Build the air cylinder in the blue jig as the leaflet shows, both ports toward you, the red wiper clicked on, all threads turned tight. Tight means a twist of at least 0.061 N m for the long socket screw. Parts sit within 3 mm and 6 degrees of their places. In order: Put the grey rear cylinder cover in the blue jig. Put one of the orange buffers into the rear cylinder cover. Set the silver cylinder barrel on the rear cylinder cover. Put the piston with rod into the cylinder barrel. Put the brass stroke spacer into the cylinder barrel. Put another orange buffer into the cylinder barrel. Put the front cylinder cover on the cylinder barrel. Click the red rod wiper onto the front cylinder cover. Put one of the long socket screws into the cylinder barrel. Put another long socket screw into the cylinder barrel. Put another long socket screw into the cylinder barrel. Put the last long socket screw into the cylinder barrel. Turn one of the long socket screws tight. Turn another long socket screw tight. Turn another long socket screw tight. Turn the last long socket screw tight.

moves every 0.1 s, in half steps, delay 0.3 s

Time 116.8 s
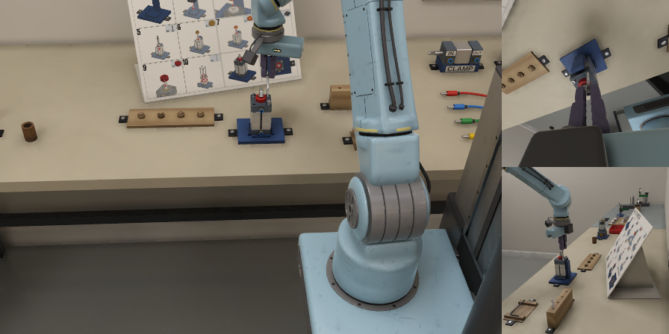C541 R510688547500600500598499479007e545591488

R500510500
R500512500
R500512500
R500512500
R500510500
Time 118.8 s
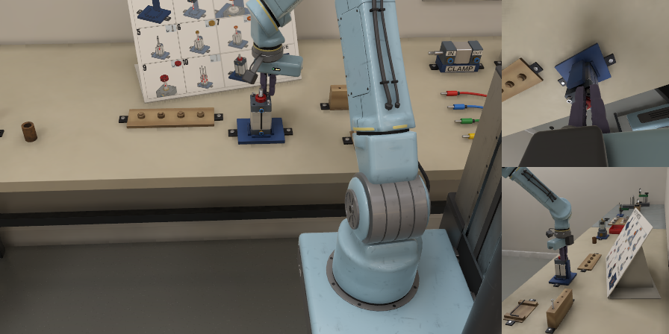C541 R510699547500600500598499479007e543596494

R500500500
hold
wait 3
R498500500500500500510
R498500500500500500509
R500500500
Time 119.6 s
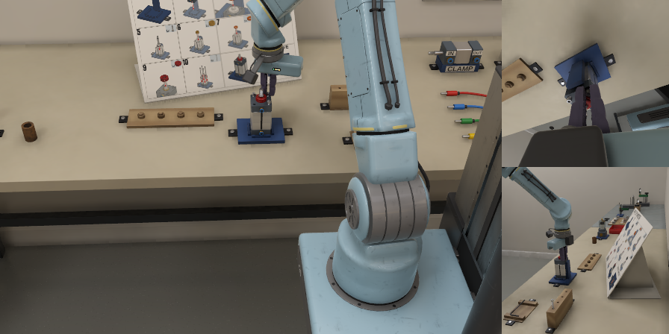C541 R510699547500600500598499479007e543596494

hold
R500500500
R496498501
R496488501
R498476500
R511468504
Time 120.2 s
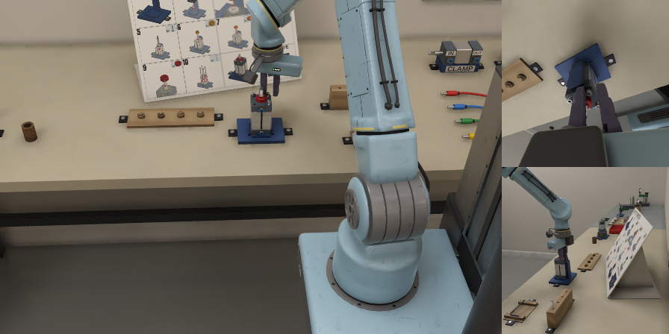C541 R510699547500600500598499479016e543596494

R533464511
R566462522
R599464531
R619472539500500500506
R626478541e564500504
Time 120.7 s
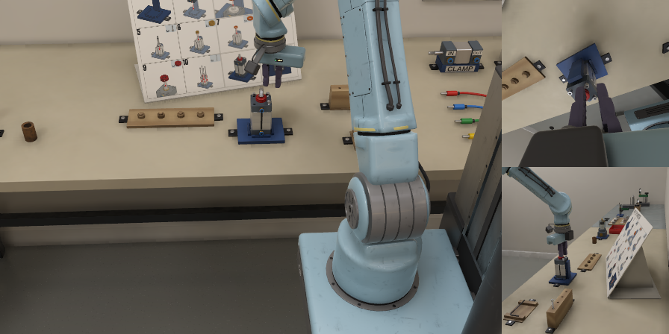C541 R512693548501600500598499479016e545593491

R626486541
R628492541
R628500541
R624508540
R615520538e557530526
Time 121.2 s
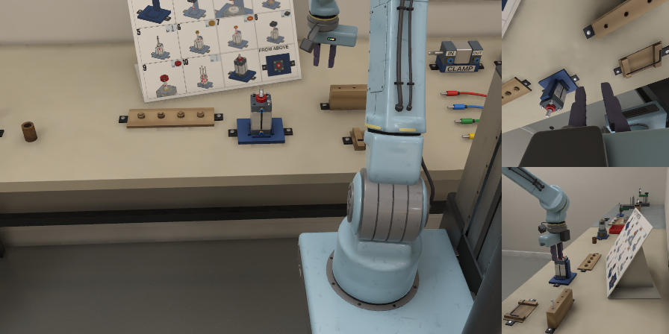C541 R543686558500600500598500479022e560592490

R593530530e551534527
R562538521
R536544512
R516540507
R504532501
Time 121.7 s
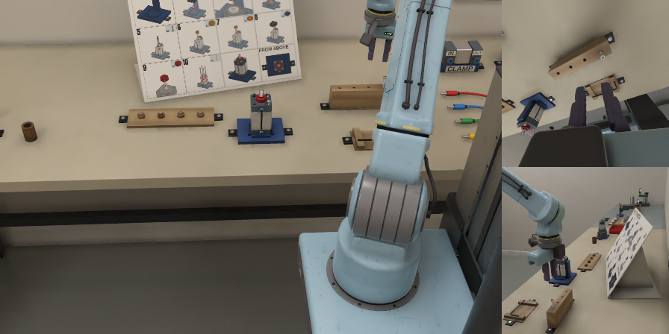C541 R577690568500600499598500479022e576600497

R500520500
hold
hold
R500500500
hold
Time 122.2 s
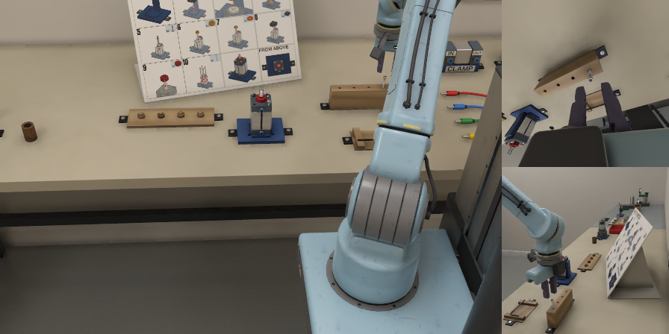C541 R580699569500600500598500479022e578604500

R500506500
R502514500
R502520502
R502522502
R502516500500500500490
R506506499
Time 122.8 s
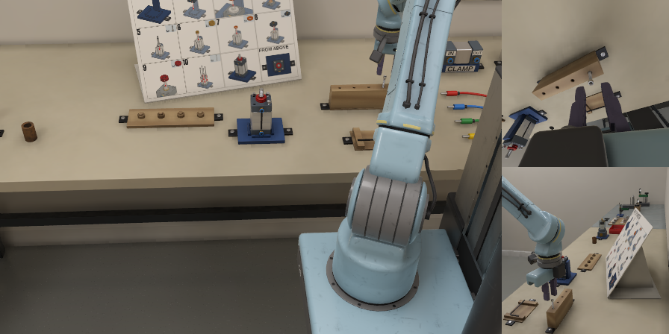C541 R580701569500600500598500479022e578604501

R508500498
R504500499
hold
R500500500500500500488
hold
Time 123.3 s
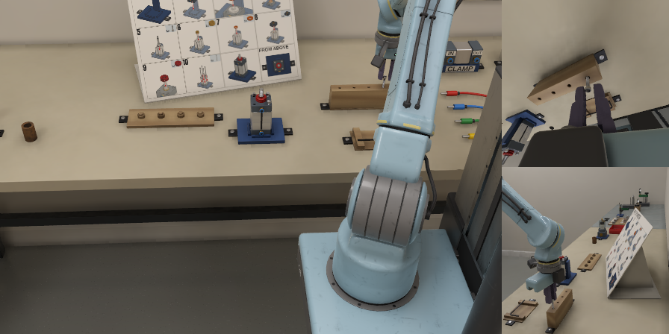C541 R581703569500600500598500479012e579606502

hold
hold
hold
hold
R500486500
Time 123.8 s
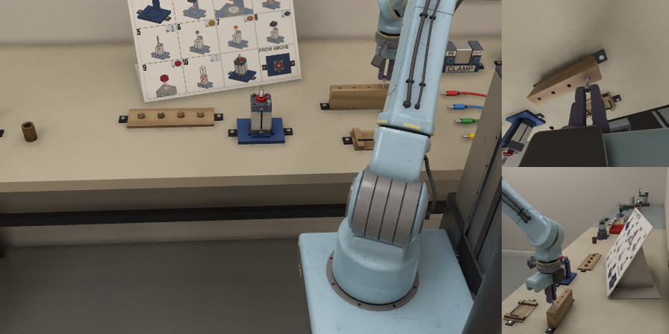C541 R581703569500600500598500479007e579606502

R500470500
R500444498
R498424498
R496414499
R488416494e491470469
R460428484e482466465
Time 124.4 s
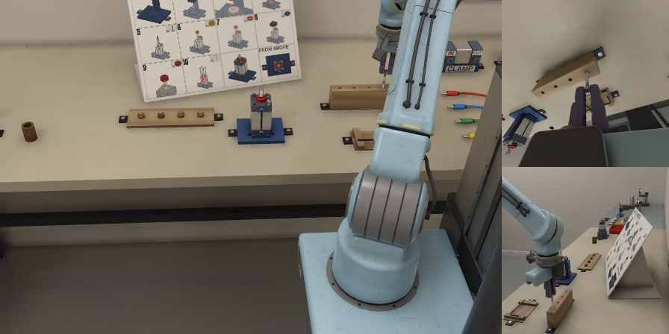C541 R581697569500600500598500478007e578603500

R428438471
R403452460
R391462453
R384474450
R380480451
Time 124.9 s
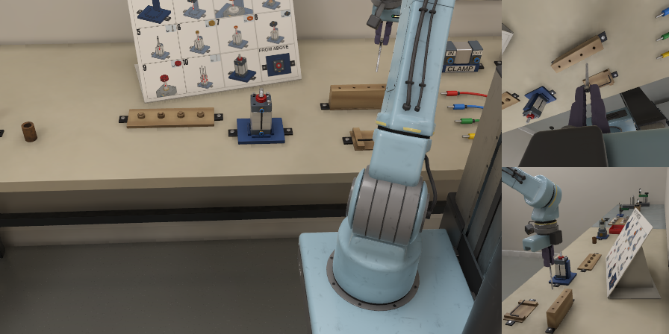C541 R570675565500600500598500478007e569591488

R381486453e460482470
R380488451e464486475
R383494453
R380498451
R389506453
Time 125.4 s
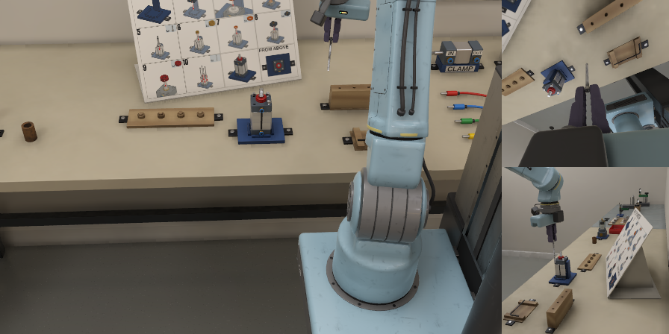C541 R538668552501600500598499478007e557585478

R401510459
R421516467
R441524474
R466532487
R489536496
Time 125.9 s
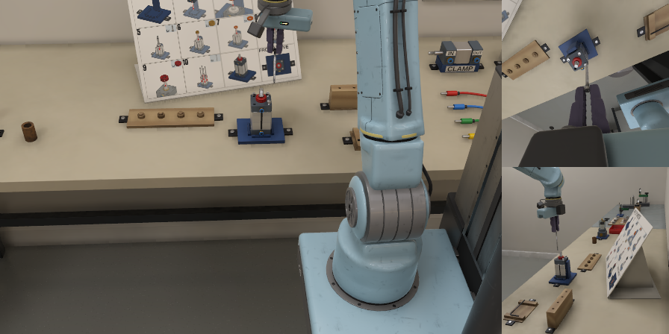C541 R510669540501600500598499478007e547584476

R500532502e504508518
R500522500
R500512500
hold
hold
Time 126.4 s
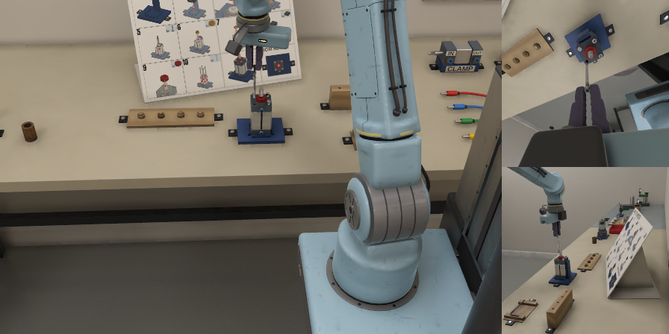C541 R502677537500600500598499478007e543586479

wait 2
R500502500
R502506500
R502508500
R500508500
R500508500
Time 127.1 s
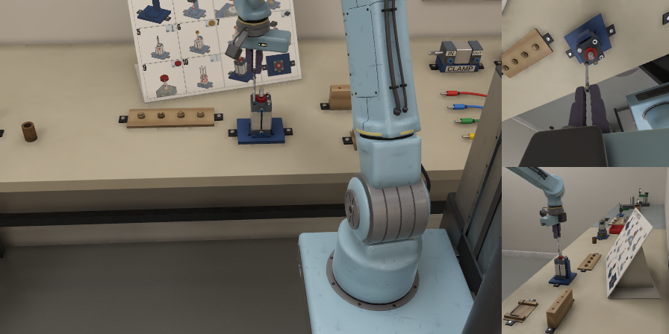C541 R502679537500600500598499479007e543586480

R500508500
R500508500
R500510500
R500510500
R500510500
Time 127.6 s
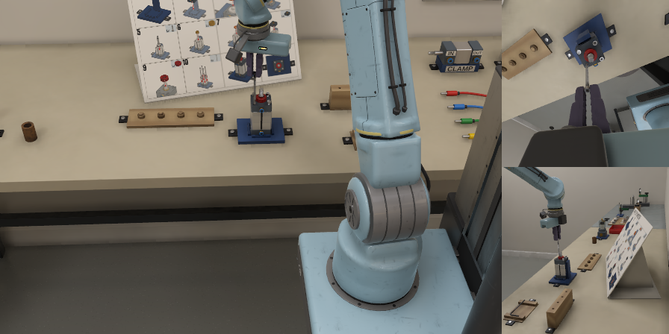C541 R502681537500600500598500478007e543587481

R500512500
R500512500
R500512500
R500510500
R500510500
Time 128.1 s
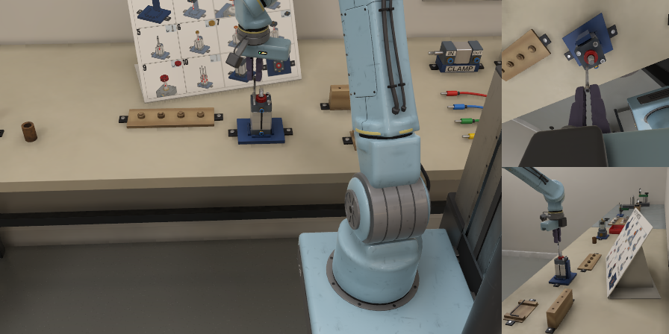C541 R502684537500600500598499479007e543587482

R500512500
R500512500
R500512500
R500512500
R500510500
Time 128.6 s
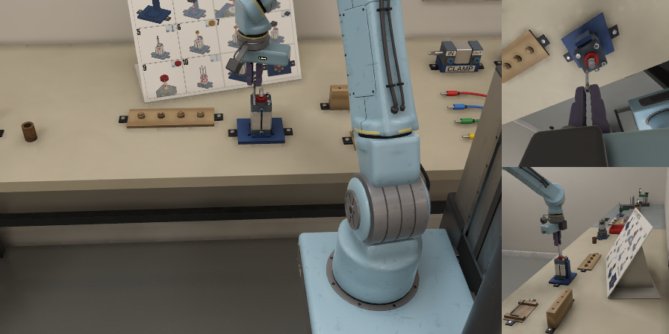C541 R502687537500600500598499478007e542589484

R500510500
R500512500
R500512500
R500510500
R500510500
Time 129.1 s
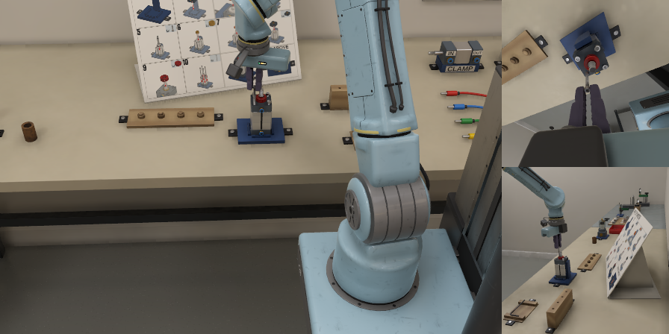C541 R502690537500600500598499479007e541589485

R500512500
R500512500
R500512500
R500512500
R500512500
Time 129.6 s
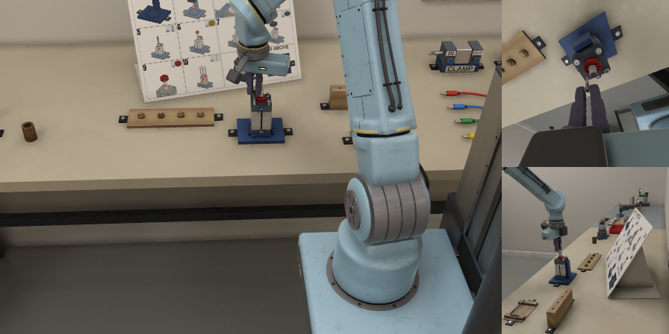C541 R502693537500600500598500479007e541591487

R500510500
R500510500
R500510500
R500512500
R500510500
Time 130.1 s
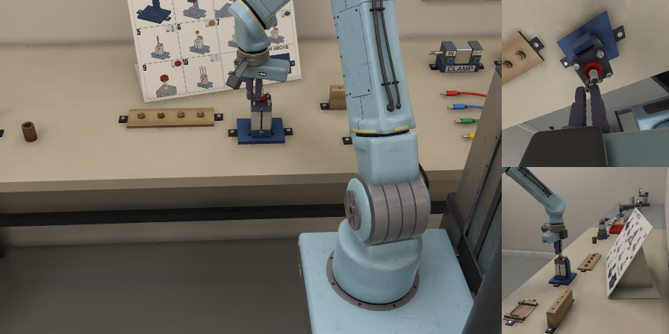C541 R502696537500600500598499479007e540592488

R500508500
R500508500
R500508500
R500506500
R500506500
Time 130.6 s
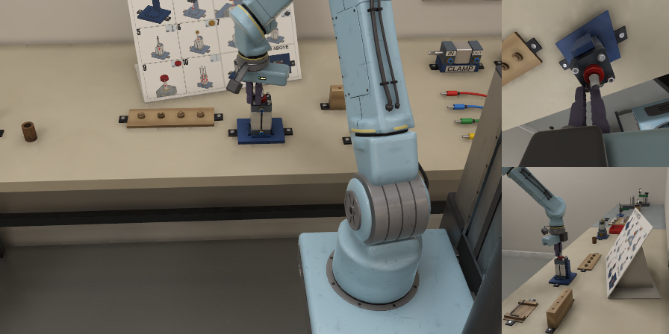C541 R502699537500600500598499479007e539593489

R500508500
R500500500
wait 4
R498502500500544500500
R497502503500588500500
R497504503500604500500
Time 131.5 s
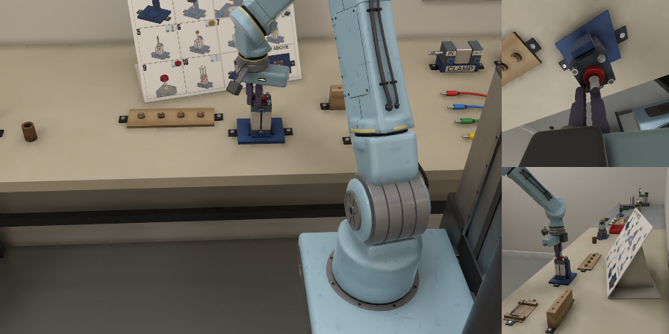C541 R502699537500600500598500479007e539593489

R497504505500604500500e473500490
R499504504500604502500
R499504504500590502510
R498504502500512502505
R496502499500430500500
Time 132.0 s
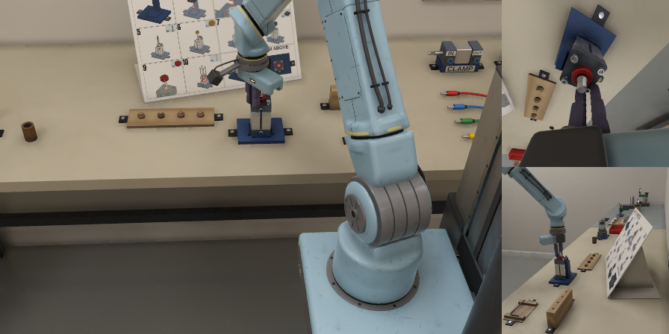C541 R501700537501600500551499414007e531592486

R499500496500390500500e535502517
R499500494500384500500
R503500493500380500500
R505500493500398500488
R502500500500482500500
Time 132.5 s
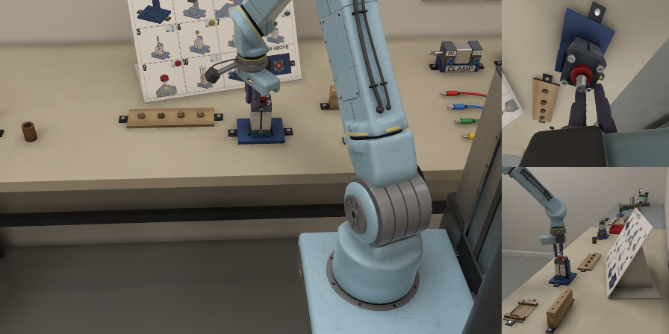C541 R501700537500600500567500426012e534593487

R499500504500570500500e482498494
R497500505500610500500
R499500506500616500500
R499500506500616500500e468500487
R499500506500602500510
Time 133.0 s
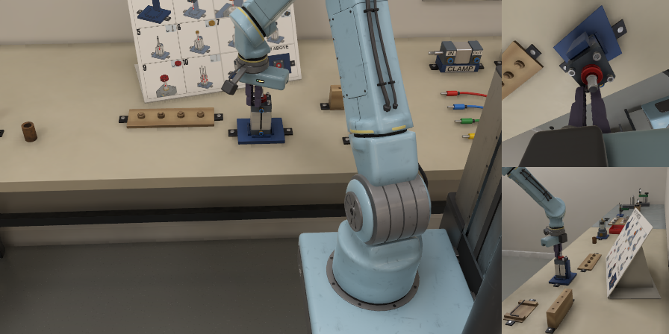C541 R501700536500600500591500458007e537593488

R499500504500520500505
R496500501500432500500
R499500496500390500500e535502517
R500500492500382500500
R503500493500382500500
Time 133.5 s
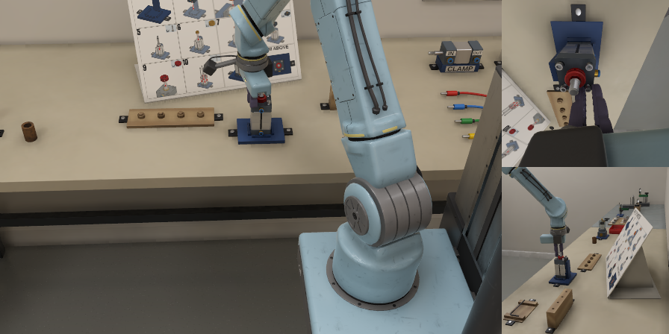C541 R501700538501600500533499406013e530593486

R503500495500398500483
R502500498500480500500
R498500502500570500500e484498493
R497500505500610500500
R499500506500618500500
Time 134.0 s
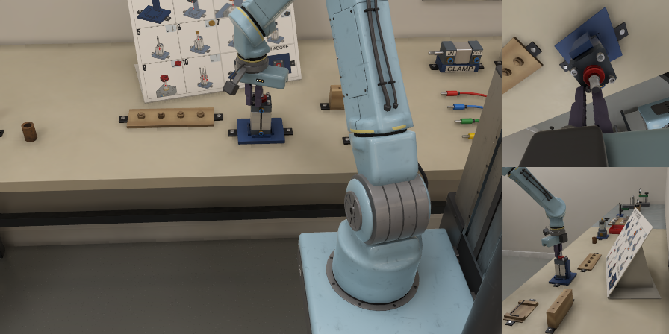C541 R501700536500600500598500480007e539593489

R499500506500616500500
R499500506500600502510
R498500502500520502505e500500502
R498500498500432500500
R499500496500390500500
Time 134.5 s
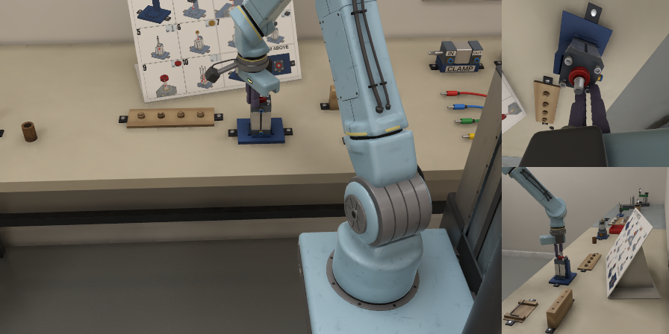C541 R502700537501600499545499411007e531593486

R499500494500382500500
R501500496500382500500e538504516
R503500495500398500488
R503500497500480500500
R498500502500570500500
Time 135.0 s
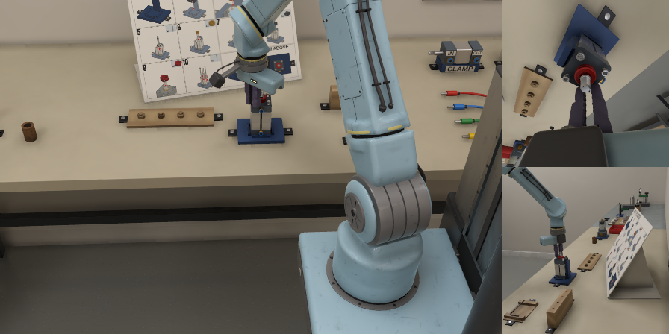C541 R501700537501600499588499452012e537593489

R497500505500608500500
R497500507500616500500e470498486
R497500507500618500500
R499500506500600502510
R498500502500520502505
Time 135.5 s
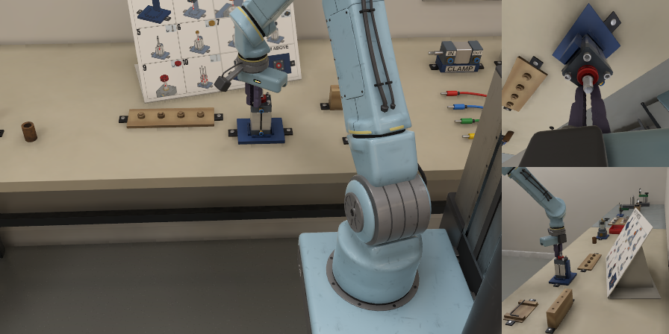C541 R502700537501600499580499439007e535593488

R498500500500432500500e521500512
R499500496500392500500
R501500494500384500500
R502502491500382500500e536502514
R503502495500400500488e534502513
